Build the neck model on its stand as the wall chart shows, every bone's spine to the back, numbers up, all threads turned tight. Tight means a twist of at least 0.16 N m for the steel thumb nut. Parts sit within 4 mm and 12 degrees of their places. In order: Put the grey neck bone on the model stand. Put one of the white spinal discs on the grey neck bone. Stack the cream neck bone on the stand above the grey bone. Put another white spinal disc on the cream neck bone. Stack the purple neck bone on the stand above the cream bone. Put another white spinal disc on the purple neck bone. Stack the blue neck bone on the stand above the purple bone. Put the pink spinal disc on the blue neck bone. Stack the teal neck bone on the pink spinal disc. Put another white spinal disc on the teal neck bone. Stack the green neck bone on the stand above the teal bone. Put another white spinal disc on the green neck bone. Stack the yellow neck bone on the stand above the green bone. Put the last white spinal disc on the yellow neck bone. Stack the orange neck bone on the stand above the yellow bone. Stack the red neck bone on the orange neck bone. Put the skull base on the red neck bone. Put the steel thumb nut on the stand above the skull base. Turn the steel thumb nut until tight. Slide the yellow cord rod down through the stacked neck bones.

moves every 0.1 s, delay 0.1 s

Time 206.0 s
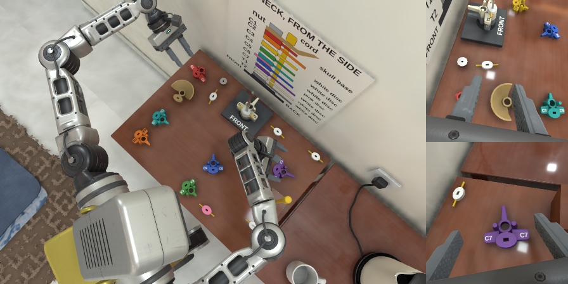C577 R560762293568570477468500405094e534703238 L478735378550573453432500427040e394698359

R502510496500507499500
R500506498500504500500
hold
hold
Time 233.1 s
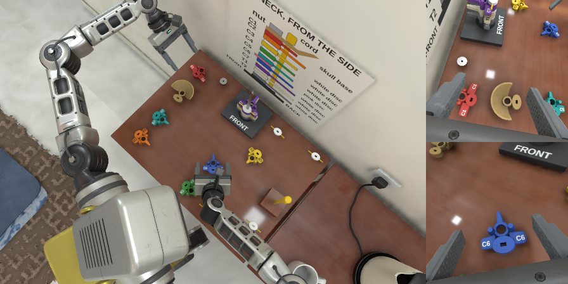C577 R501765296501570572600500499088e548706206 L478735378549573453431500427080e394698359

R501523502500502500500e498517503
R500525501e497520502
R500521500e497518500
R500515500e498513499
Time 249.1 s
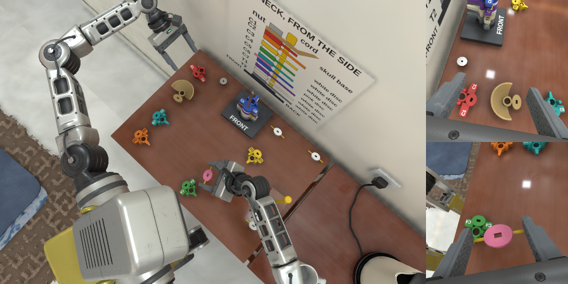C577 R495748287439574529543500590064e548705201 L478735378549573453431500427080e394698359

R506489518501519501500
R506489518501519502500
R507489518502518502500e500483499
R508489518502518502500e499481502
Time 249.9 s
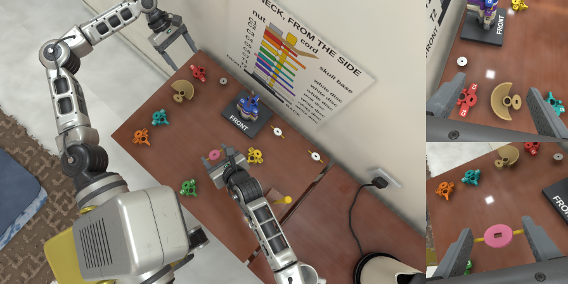C577 R501738304463569563587500550064e547690203 L478735378549573453431500427080e394698359

R511487518503519501500
R512487519503519501500
R513486519503519501500
R514486519503519501500
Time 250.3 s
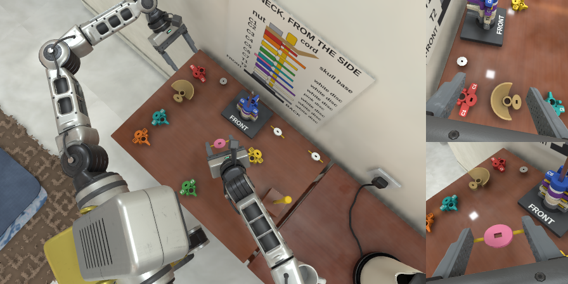C577 R506733311480565573596500527064e546684206 L478735378549573453431500427080e394698359

R515485520503519501500
R516484521503519500500
R517484521502519500500
R517483521501520500500
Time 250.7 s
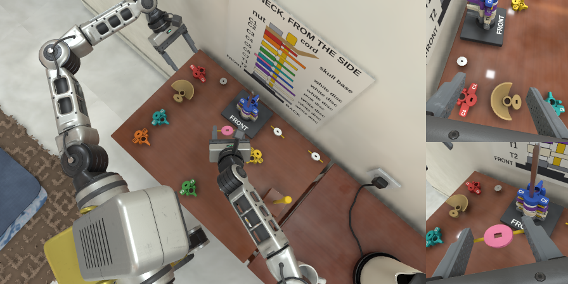C577 R512726320501562579600500499064e544682213 L478735378549573453431500427080e394698359

R517482521500519500500e487487525
R518481522499519500500e484485526
R519481523498519500500e481486528
R518481523497519501500
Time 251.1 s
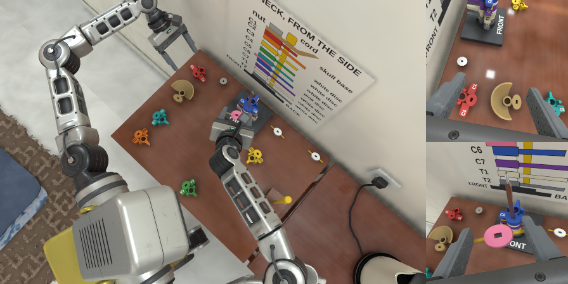C577 R521717330526562574594500467064e536676227 L478735378549573453431500427080e394698359

R517481523497517502500
R516483521497516502500
R514487518497513502500
R511491515497510501500
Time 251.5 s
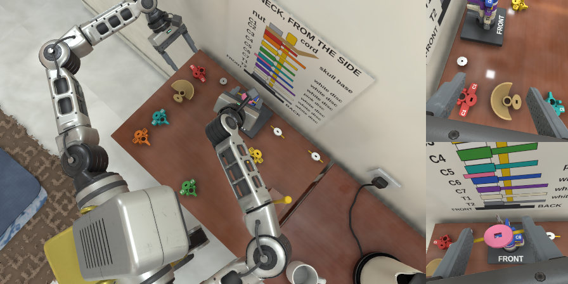C577 R528710340542567562583500444064e526673239 L478735378549573453431500427080e394698359

R507497510498508501500
R504502506499506501500
hold
R501501501
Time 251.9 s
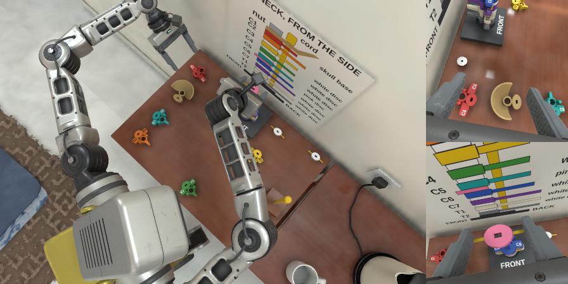C577 R531709344546569555577500436064e522674243 L478735378549573453431500427080e394698359

hold
hold
R500501501
R501502501
R501507500
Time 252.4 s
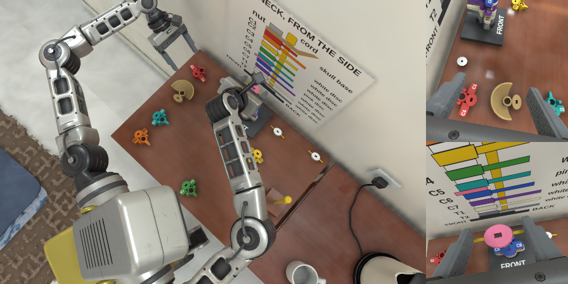C577 R531709344547569555576500435064e522674244 L478735378549573453431500427080e394698359

R501512500
R500515500
R500517500
R500519500
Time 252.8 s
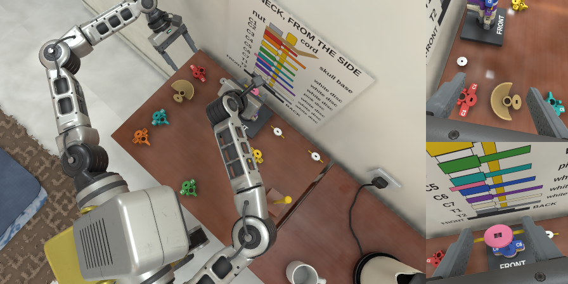C577 R531715344547569555576500435064e523677244 L478735378549573453431500427080e394698359

R500523500
R500531500
R500537500
R500540500
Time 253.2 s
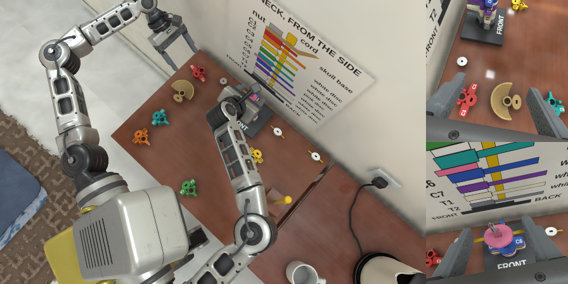C577 R531728345547569555576500435064e525683245 L478735378549573453431500427080e394698359

R500539499499501500500
R499534500
R500528500
R500520499
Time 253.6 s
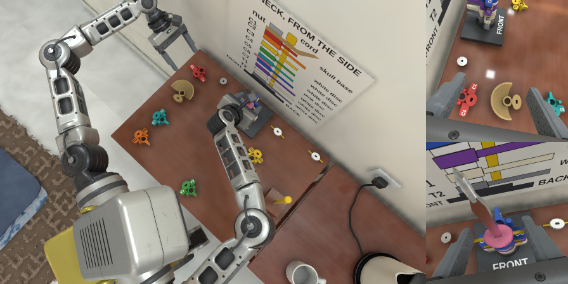C577 R531744344547570554576499435064e525690247 L478735378549573453431500427080e394698359

R500513500500500500516e499503501
R500506500500500500500
hold
hold
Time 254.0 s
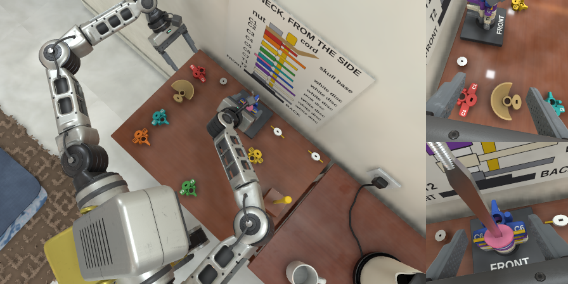C577 R531747345547569555576500435080e525691247 L478735378549573453431500427080e394698359

hold
R500500500
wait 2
R494492493 L498502496500504500503
R489483486 L495505492500508500500
R487477478499501501500 L493507488500511500500
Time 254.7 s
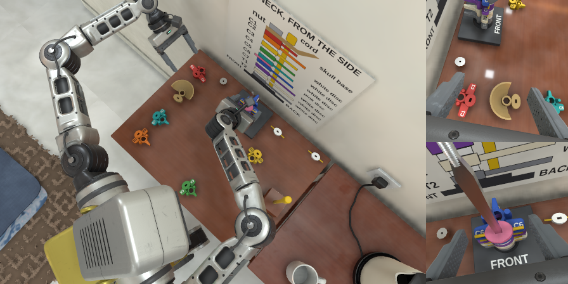C577 R529743341547569555576500435080e526688245 L477736376547573450427500432083e394698359

R487478471497502502500 L491509486501514500500
R493483460496503504500 L490510484501516501500
R499489451495504505500 L489511483501517501500
R503494447494505506500 L489512482501518501500
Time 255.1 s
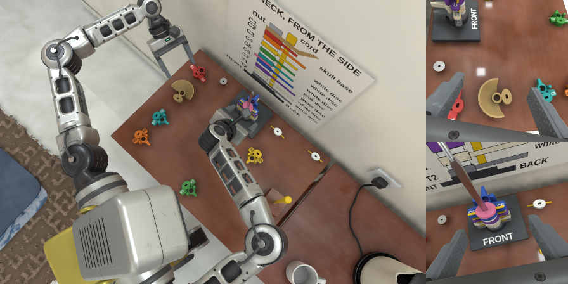C577 R526736328546573550574500432080e530682239 L473740370536574443415500447083e395698359

R504496447494505506500e517486464 L488513482501518501500
R506497447494504505500 L488513483500518500500
R507498446494503505500 L488512483500518500500
R507499446494502506500 L488513483501518501500
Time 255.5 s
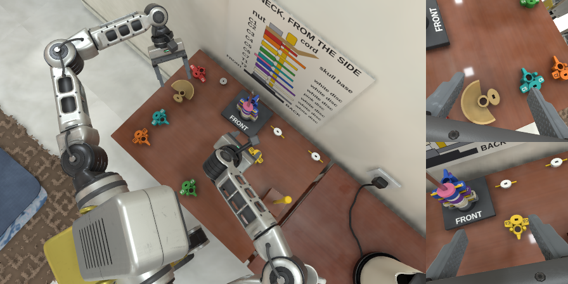C577 R528734305543580541569500428080e538676223 L468745362519575436404500472083e396699360

R507498446495501505500 L488513483502518500500
R508498447496501504500e508497450 L487512483501518500500
R510499448496500504500e504498448 L487512483501518500500
R514500449496499504500 L487512482501518500500
